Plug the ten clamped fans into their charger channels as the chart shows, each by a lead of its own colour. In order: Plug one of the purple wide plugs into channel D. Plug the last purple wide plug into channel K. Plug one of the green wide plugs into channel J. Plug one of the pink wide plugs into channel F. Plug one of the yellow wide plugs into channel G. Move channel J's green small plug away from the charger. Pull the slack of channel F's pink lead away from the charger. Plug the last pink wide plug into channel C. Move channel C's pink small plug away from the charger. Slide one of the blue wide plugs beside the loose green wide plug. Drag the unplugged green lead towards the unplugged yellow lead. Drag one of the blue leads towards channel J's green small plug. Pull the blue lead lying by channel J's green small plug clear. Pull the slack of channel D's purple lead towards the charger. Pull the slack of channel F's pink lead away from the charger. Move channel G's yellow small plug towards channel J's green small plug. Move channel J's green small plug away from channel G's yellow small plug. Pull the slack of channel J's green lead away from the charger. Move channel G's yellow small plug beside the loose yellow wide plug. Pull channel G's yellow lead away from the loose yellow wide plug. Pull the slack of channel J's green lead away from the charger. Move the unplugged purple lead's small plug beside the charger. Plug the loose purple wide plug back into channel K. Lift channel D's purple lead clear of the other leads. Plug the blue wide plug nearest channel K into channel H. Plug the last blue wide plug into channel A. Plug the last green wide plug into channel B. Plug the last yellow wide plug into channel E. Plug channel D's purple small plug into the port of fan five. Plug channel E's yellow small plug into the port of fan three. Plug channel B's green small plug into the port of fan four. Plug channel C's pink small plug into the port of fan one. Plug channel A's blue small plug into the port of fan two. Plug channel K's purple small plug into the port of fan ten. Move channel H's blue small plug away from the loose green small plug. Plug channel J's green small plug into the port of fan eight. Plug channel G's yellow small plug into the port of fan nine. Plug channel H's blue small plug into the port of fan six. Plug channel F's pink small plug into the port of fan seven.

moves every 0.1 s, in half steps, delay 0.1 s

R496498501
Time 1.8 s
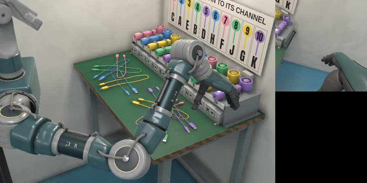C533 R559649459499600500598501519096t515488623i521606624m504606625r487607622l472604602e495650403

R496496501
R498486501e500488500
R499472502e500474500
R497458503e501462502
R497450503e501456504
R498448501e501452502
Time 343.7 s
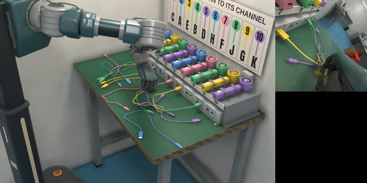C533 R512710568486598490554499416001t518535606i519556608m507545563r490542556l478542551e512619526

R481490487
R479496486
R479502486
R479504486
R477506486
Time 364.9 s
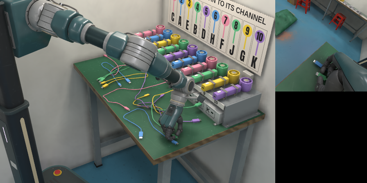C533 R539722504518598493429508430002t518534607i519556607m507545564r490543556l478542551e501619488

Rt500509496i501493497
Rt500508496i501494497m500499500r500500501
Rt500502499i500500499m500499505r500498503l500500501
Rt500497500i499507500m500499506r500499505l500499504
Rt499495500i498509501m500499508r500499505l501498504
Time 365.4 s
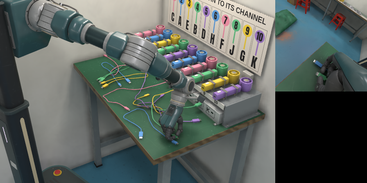C533 R539722504518598493429508430002t518534607i519557606m507544566r490542558l478542552e501620489

Rt499494500i498510502m499500507r500499504l501499504
R496504499i498509504r500500502
Rt500499500i498509504m500500502r500500502l500500502
Ri498509504m500500501r500500502l500500502
R495498497r500500502
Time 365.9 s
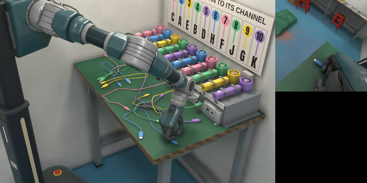C533 R539723504518598493429508430010t517528607i518563606m506544574r490541563l478540557e501620489

R495486497i498508504r500500502
R490468501502494499500r500499501l500499501
R478448511500486500500i500502501r500499501
R466438525498476501500i501496499l501499501
R455440539498468501500i501495498
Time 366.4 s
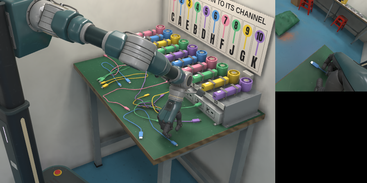C533 R537715505518598494433508426014t517528607i517571610m506544574r490540566l478539559e500616485

R446456550499462502500i501495498
R437478561499460502500
R431494569501458502500
R430500573501456502500
R430500573501456502500
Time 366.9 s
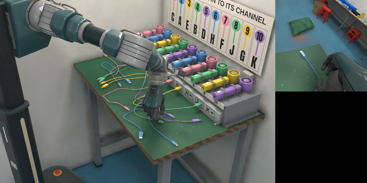C533 R522708520518598500463507407011t517528607i518566608m506544574r490540566l479539560e498614482

R430500573499458502500e522518537
R428502574499458502500
R431502575501456502500
R428502572499456502500
R430502571499458502500
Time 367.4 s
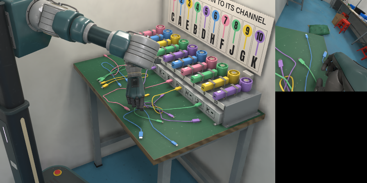C533 R504709539515599506501506400011t517528607i518566608m506544574r490540566l479539560e503620493

R444500557500466500500
R469500530
hold
hold
hold
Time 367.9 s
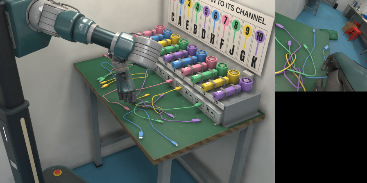C533 R495709549513599508520505402011t517528607i518566608m506544574r490540566l479539560e506626503

R498506513500486500500t500501500
R498512528502472499500t500502498i500496498m500500499r500500499l500500499
R496514537502464499500t500500499i500498500m501500500r499500500l500501500
R496514537501464498500t500502499i500497499m501500500r499500500l500501500
R496514537501464498500t501507498i501493498m500500498r500501498l500500498
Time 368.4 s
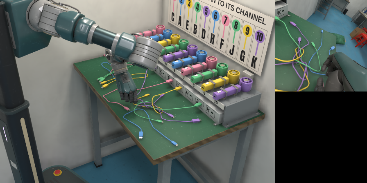C533 R495711554511599511538506408009t517530605i518563607m507544574r490540566l479539559e507628506

R498516536502466499500t500501500i500499500m499500500r501500500l500499500e505504524
R498520534502468499500t500498501i500502501
R502524533501470498500i499504502m500500502
R503530524501480498500
R504534513
